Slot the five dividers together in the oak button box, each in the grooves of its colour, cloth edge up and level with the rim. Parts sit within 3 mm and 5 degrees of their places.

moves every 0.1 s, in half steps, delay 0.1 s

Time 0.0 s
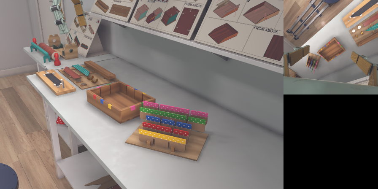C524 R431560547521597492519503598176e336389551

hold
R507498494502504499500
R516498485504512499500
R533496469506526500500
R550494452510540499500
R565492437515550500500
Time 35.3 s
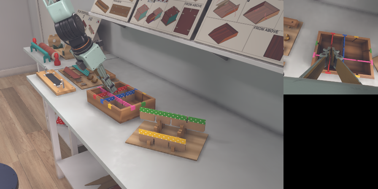C524 R464627551538587531563500422003e378449533

hold
hold
hold
hold
hold
R500484500
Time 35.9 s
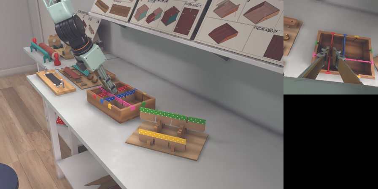C524 R464628551538587531563500422015e378449533

R500462500
R502432493498502501500
R513416481498508501500
R539426451501524502500
R566454420501538502500
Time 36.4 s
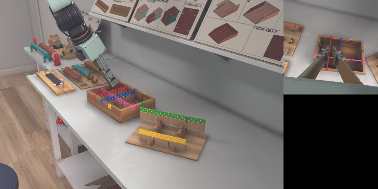C524 R466612548540587528559499419015e367440534

R578484406499544502500
R576494406498544501500
R569500417498540499500
R561500425498536499500
R555498433498534499500
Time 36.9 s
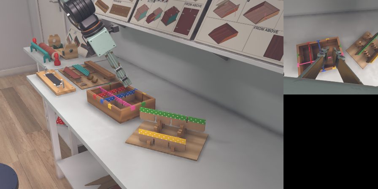C524 R487608523545588512522502402015e372445528

R551500439496532499500
R549500441496530499500
R546500444498528499500
R544504445498528499500
R545502443495528497500
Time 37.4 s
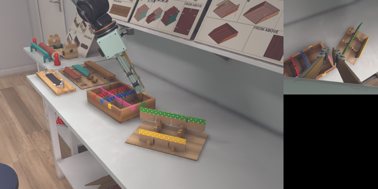C524 R498608508545589501498502400015e379450526

R547502440495530497500
R550504437498532499500
R553504432498532501500
R551508433498530501500
R543512441498528499500
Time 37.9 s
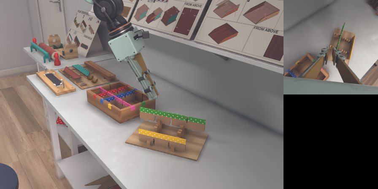C524 R512608492542590488471501404015e387459522

R532514459497520497500
R520514475495512497500
R509512487
R503510497498504499500
R499506498
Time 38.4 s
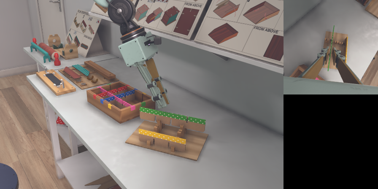C524 R518611484540590482459500409015e392464521

hold
hold
hold
R500512500500498500500
R500522500
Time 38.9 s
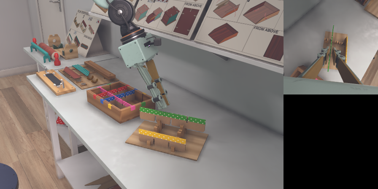C524 R518612484541590482459500409015e392465521

R500528500
R498524501
R500520500
R500514500
R500508500
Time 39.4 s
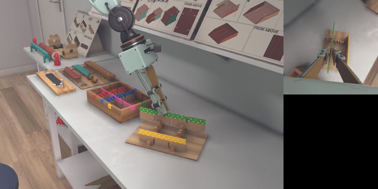C524 R518618484541590482459500409015e395467520

hold
hold
R498498501500500500485
hold
R500500500
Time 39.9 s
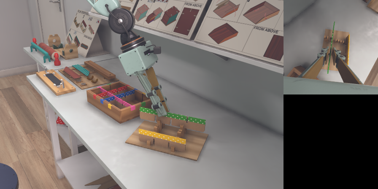C524 R518619484541589482459500409015e395467520

hold
hold
hold
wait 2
R500488500
R499474502
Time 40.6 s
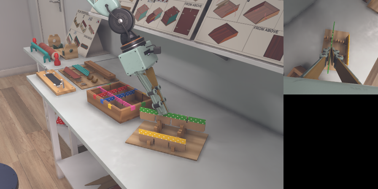C524 R518617484541589482459500409003e395467520

R493450511500502500500
R485438525500504500500
R465442557500512500500
R448460584499518502500
R438482600499520502500
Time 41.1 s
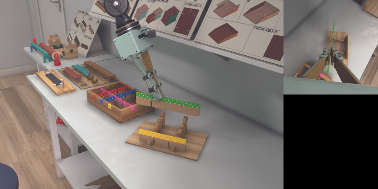C524 R509604498541589478451501413003e385456529

R435496605499522504500
R433502606501522504500
R434502606501522504500
R434502606501522504500
R434504607502522506500
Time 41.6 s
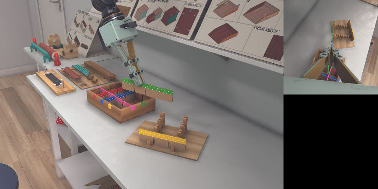C524 R491604527536589470434502425003e377447548

R434504606502522506500
R435506603502522506500
R442518593501518504500
R452530577501516504500
R471534544
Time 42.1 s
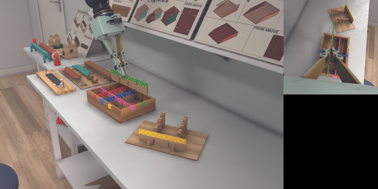C524 R476607551530589464422501437003e372445565

R489534518
R499528502503502503500
R500516500
R499508498
hold
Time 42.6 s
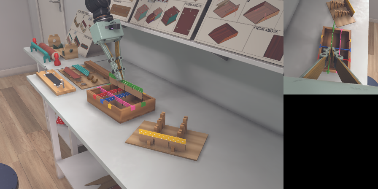C524 R475612552528589465421500438003e376447567

R500504500
hold
hold
hold
R499504502500498500500
R497508503
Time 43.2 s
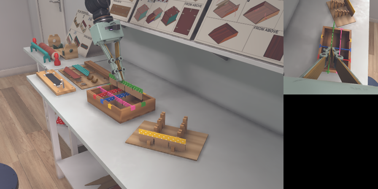C524 R475613552528589465422500438003e376448567

R498512501
R500516500
R500518500
R500514500
R500508500
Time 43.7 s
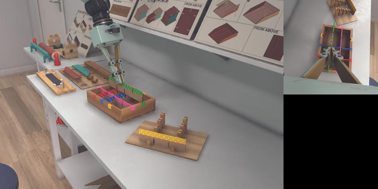C524 R475617552528589465422500437003e378449568

R500504500
R500502500
hold
hold
R500512500
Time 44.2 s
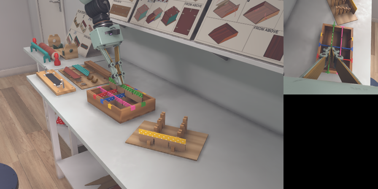C524 R475618552528589465422500437003e378450568

R500526500
R500534500
R500532500
R501528502
R500520500
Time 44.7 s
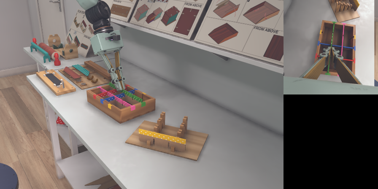C524 R475626552528589465422500437003e383454569

R500512500
R500508500
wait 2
R500504500500500500510
R500504500500500500509
hold
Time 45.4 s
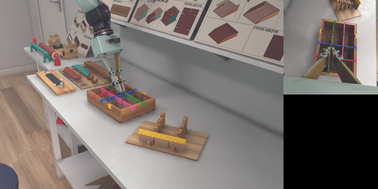C524 R475627552528589465422500437003e384455569

hold
hold
hold
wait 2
R500484500
R501464496500498500500
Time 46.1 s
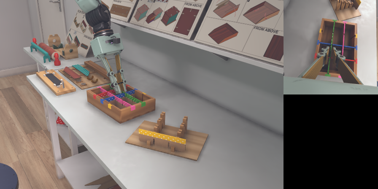C524 R475627552528589465422500437015e384454569

R511444474500496500500
R525438444500492500500
R538454411501488502500
R548476388500484500500
R552496380500484500500
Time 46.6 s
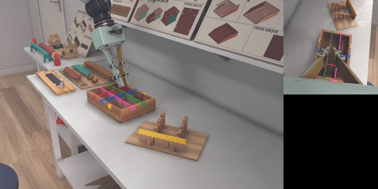C524 R481614538530590468427500432015e379449556

R551496378499484498500
R553498378499482496500
R551500378499482496500
R553500378499482496500
R552500380497484497500
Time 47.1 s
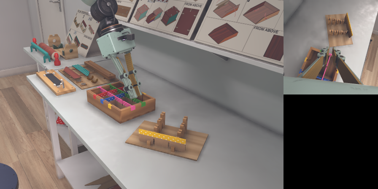C524 R495614505534590474439500421015e384454534

R552498380497484497500
R550500383497484497500
R550500381499484496500
R551502384498484494500
R542508402498486494500
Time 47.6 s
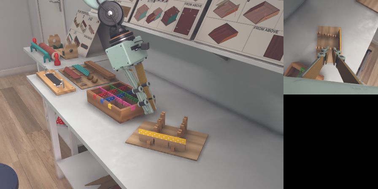C524 R510614470538590480454500411015e390464514

R529510429497490497500
R516510457497494497500
R510512478
R503510491
R502510499
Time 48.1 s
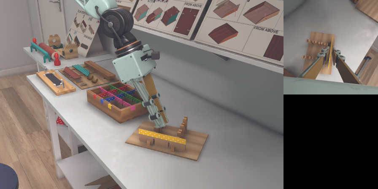C524 R515616459540590482459501409015e392469506

hold
R500502500
hold
R500500500
R500502500
R498512501
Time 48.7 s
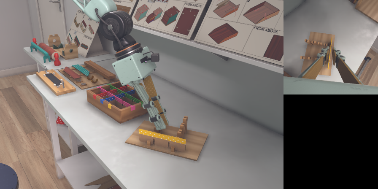C524 R515617459541589482458500409015e393470506

R498528501
R498536501
R500536500
R500526500
R498520501
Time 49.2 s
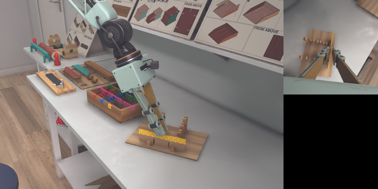C524 R515626459541589482458500409015e396473505

R498510501
hold
hold
R500500500500498500485
hold
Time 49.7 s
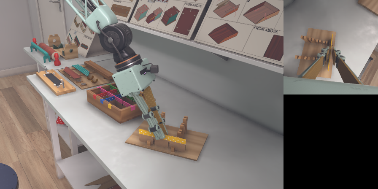C524 R514627459541589482459500409015e396474505

R500500500
hold
hold
hold
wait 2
R500488500
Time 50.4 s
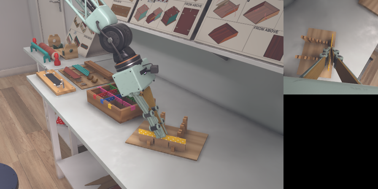C524 R514627459541589482459500409003e396474505

R500474500
R498448501
R497430505
R489414524500490500500
R481416548501478502500
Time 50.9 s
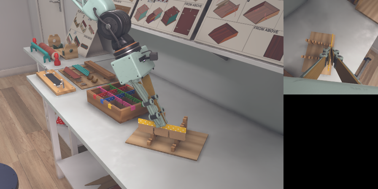C524 R513612461542589483462500408003e389465508

R471442569501468502500
R465474584502462501500
R462496591502460501500
R461498591502458501500
R461502593505456503500
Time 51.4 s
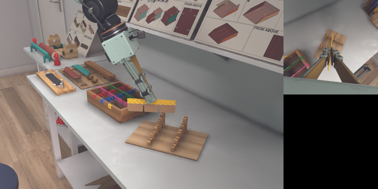C524 R504604483546589496494498400003e379453515

R459502594505456503500
R455500601505452503500
R452502611503448503500
R451502615503446503500
R452506612505448503500
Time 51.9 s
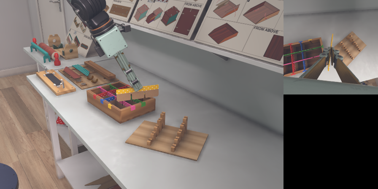C524 R490604514542589517542497409003e373447521

R456516599505454503500
R466528581505460503500
R479532548505474503500
R491532519
R497524505
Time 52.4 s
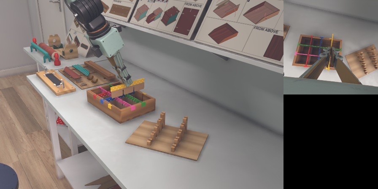C524 R483611528536589528562500422003e375448524

R501518502
R500508500
R500506500
hold
hold
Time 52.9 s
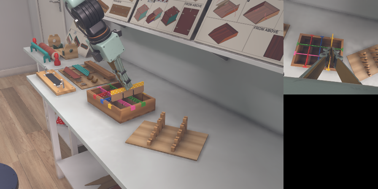C524 R483613528535589528562500422003e377450523

hold
R498504499
R497508497500498500500
R497512497
R499516498
R500518500
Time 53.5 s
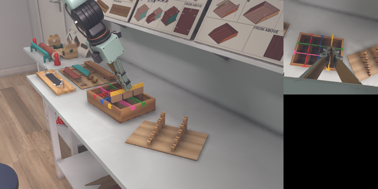C524 R483615528535589529563500422003e378451523

R500516500
R500510500
R500506500
hold
hold
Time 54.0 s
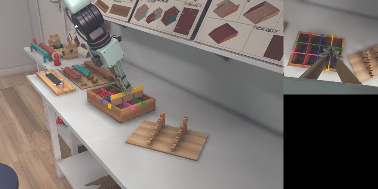C524 R483618528535589528563500422003e380452522

hold
R500514500
R500526500
R499534498
R498530499
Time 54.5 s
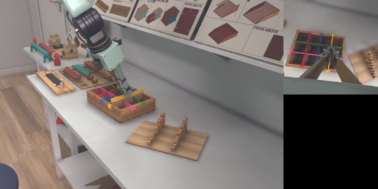C524 R483622528535589529563500422003e382454522

R500528500
R500522500
R500512500
R500506500
R500504500
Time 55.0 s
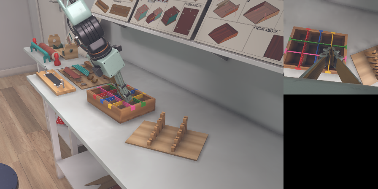C524 R483627528535589528563500422003e385457521

hold
hold
R500504500500500500510
R500504500500500500509
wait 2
R500498500
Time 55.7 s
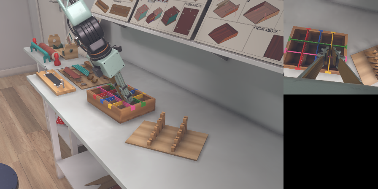C524 R483628528535589528563500422016e385457521

hold
hold
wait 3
R500486500
R500468500
R498438501
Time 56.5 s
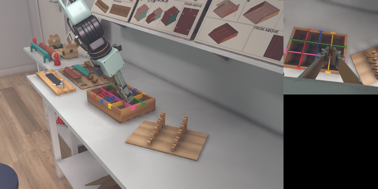C524 R483623528536589528563500422015e383455521

R497418505498500501525
R489402520
R482400537
R472416559
R466438573
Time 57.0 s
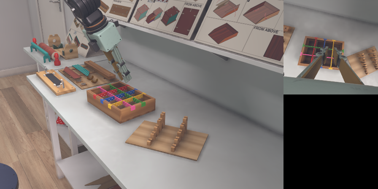C524 R479600535536589527562499422038e367441529

R468468568
R475486549
R486498531
R489500520
R493500512
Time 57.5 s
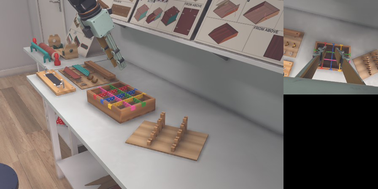C524 R473595547536589527562499422040e360436536

R496500507502498501500
hold
hold
hold
hold
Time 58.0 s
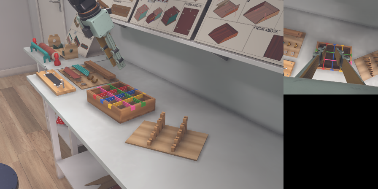C524 R473595548535589528563500422040e360436536

hold
hold
hold
hold
hold
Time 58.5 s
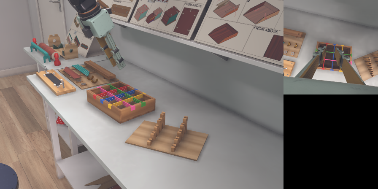C524 R473595548535589528563500422040e360436536

hold
hold
hold
hold
hold
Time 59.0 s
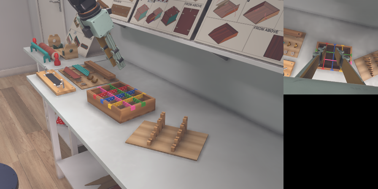C524 R473595548535589528563500422040e360436536

done
